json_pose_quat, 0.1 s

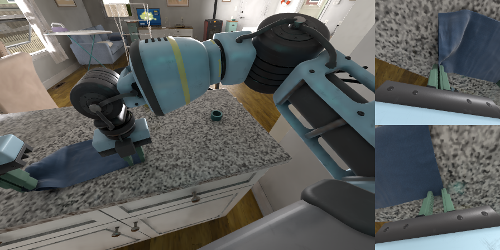R 444 51 934, 0 0 -100, 7 -100 0, 21. L 434 280 962, 0 0 -100, 14 -99 0, 2. Camera 212 -26 1252, 69 -23 -69, -32 -95 0
{"right": {"position": [0.444, 0.051, 0.934], "rotation": [0.001, -0.999, -0.034, 0.002], "gripper": 0.021}, "left": {"position": [0.434, 0.280, 0.962], "rotation": [0.002, 0.998, 0.069, 0.001], "gripper": 0.002}}

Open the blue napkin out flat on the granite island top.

{"right": {"position": [0.443, 0.051, 0.931]}, "left": {"position": [0.433, 0.293, 0.944], "rotation": [0.000, 0.999, 0.037, 0.003], "gripper": 0.005}}
